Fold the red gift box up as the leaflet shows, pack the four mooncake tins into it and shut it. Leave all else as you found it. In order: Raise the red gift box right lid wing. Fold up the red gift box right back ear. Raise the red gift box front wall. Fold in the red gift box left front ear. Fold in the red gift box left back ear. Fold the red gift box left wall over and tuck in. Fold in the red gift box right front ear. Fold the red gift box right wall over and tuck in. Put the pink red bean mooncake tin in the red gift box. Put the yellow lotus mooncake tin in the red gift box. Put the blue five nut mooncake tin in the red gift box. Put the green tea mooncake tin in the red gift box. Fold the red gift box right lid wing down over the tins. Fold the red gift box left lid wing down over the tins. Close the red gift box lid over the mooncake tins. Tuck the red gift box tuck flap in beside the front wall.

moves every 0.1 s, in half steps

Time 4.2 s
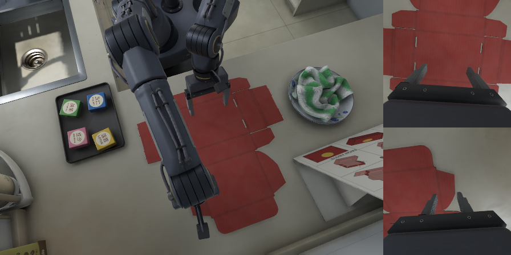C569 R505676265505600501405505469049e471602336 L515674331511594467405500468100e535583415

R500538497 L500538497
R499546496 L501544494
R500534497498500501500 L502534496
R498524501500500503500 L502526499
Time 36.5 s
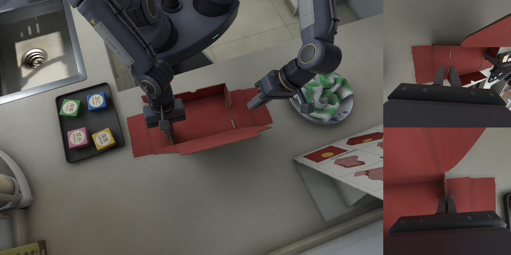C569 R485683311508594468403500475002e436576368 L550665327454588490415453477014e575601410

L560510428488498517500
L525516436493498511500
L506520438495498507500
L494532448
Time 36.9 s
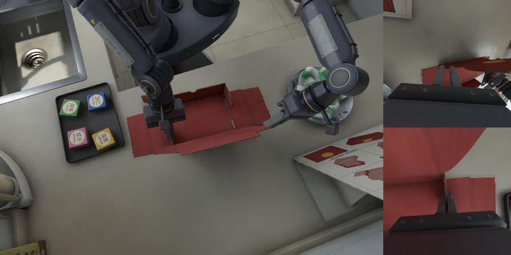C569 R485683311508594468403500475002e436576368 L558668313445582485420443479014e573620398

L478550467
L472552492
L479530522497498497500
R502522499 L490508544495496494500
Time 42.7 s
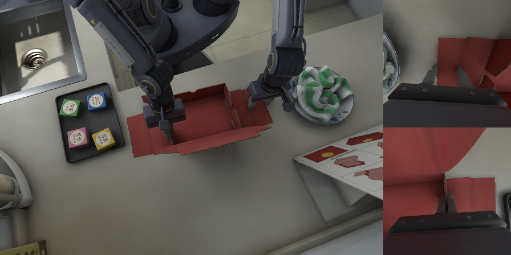C569 R485683311508594468403500475002e436576367 L557684339497600499403497475048e562593410

L503518500503500495496
L503518500502500493500
L503514500504500483500
L502512499508500475500
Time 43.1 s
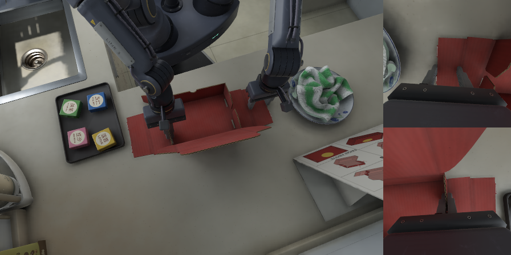C569 R485683311508594468403500475002e436576367 L557683339503600500403503475048e560592410

L500510500510500468500
L500508500511500463500
L500506500511500460500
L500506500512500461506
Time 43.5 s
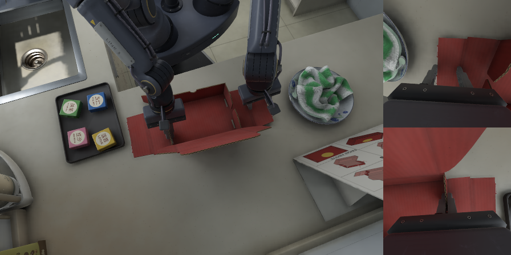C569 R485683311508594468403500475002e436576367 L557681339527596507407527475048e548592406

L500506500512500461500
L500506500511500460500
L500506500511500460500
L500502500510500466506
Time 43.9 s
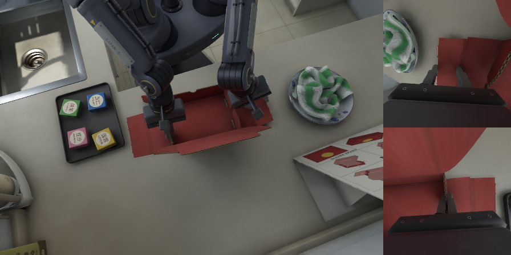C569 R485683311508594468403500475002e436576367 L556679339551585513418552478045e536596402

L500488500504500492500
L504476505495500519506
L528474521491500536506
L551486541489500537507
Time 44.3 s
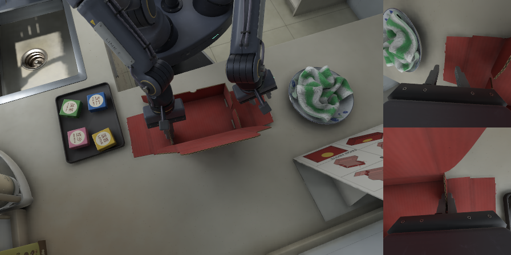C569 R485683311508594468403500475002e436576368 L560675341540591510412541477037e539592405

L566504555490500539500
L554516554490500539500
L535528539489500537500
L516534523491500536500
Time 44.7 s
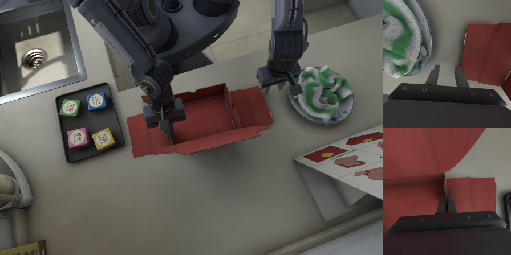C569 R485683311508594468403500475002e436576367 L569679351513599503404514475037e558585417

L502532509493500532500
L496524498492500525500
L491514486494500515500
L491504479499500508500
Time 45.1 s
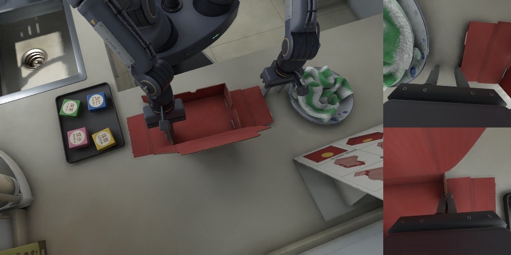C569 R485683311508594468403500475002e436576367 L569684350498600499403498475037e566587419

L493494472497500513500
L493484467494500521500
L489474465490500529500
L484466464490500534500
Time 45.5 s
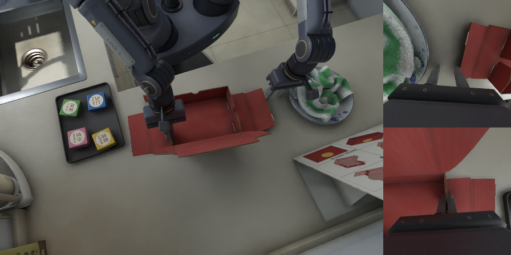C569 R485683311507595468403500478002e436576367 L569680345483598496405482476036e571590418

L475464469489498537500
L471468474489498537500
L479480484492498525500
L489492493
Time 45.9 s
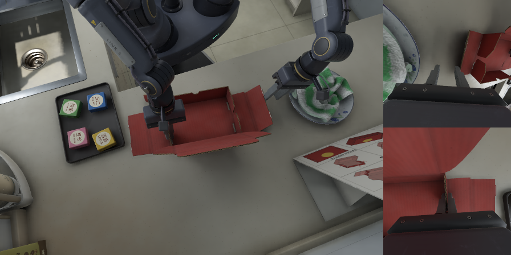C569 R485683311507594468403500477002e436576367 L565674341463592490411462477037e578594420

hold
hold
L485492497496500514521
L472484492493500529500
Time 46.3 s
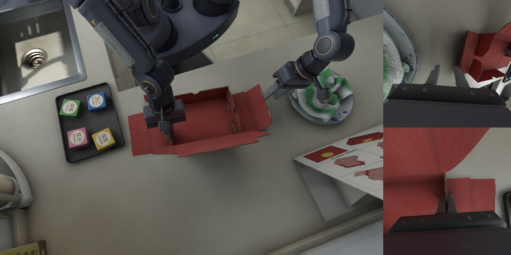C569 R485683311507594468403500477002e436576367 L563673341457590488413456477037e579594420

L460482489491500536500
L447484486491500536500
L434492482489500537500
L427500480491500536500
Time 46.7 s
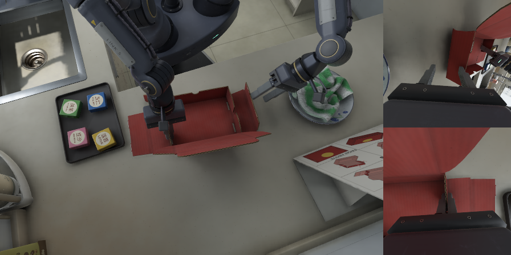C569 R485683311507594468403500477002e436576367 L552670338435575483428433482058e585598421

L423504478493500524500
L420502478
L425498478
L436498482
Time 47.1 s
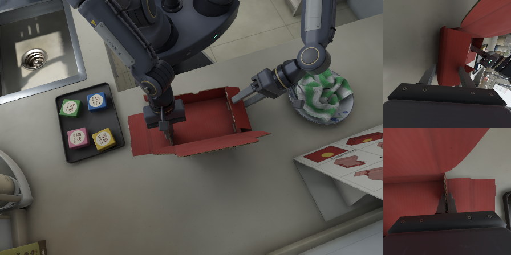C569 R485683311507594468403500477002e436576367 L537670334430569482433428483058e583601417

L452496485
L466496490
L481496495
L492500499
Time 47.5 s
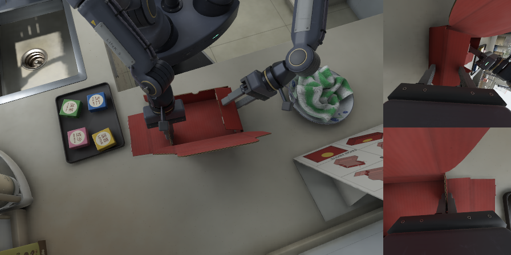C569 R485683311507594468403500477002e436576367 L531669332430569482433428483058e580600415

hold
hold
L507510496496490483474
L515516496489480465500
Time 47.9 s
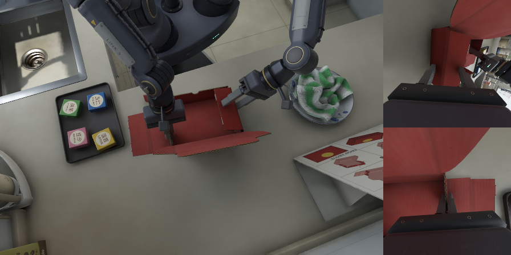C569 R485683311507594468403500477002e436576367 L531671332437574477428433481058e579598416

L512516490480476454500
L509514485473474452500
L502512480469474450500
L503516482469478450497
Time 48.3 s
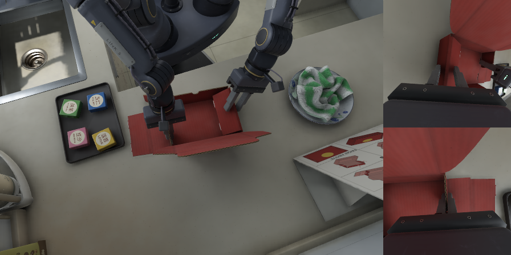C569 R485683311507594468403500477002e436576367 L533673329470584454413456477031e566585421

L502520480468482449500
L502526480468484449500
L500528482471488449500
L501526486476492452500
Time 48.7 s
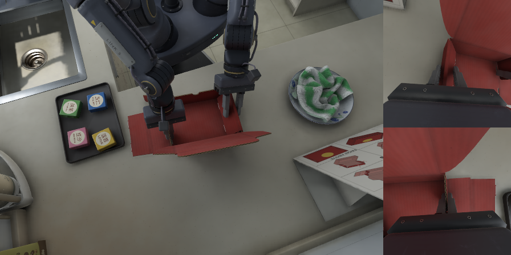C569 R485683311507594468403500477002e436576367 L533677326504576435404484475030e535578421

L501516489485496466500
L502508493494498484503
hold
hold
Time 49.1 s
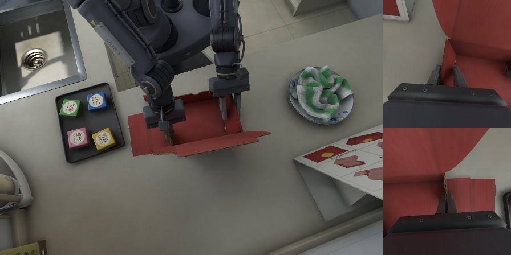C569 R485683311508594468403500477002e436576367 L533678325513571431404493475033e516581420

L503506497501500502500
L503504500
L503502500
hold
hold
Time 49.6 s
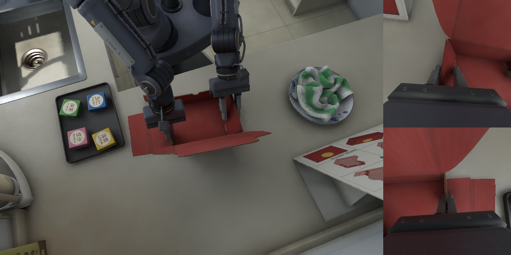C569 R485683311508594468403500477002e436576367 L533678325513572431404493475033e517582420

R501520502506494501518 L506502501498500494467
L510502500495500491500
L514502501497500487500
R503522503504496502500 L514500501501500486500
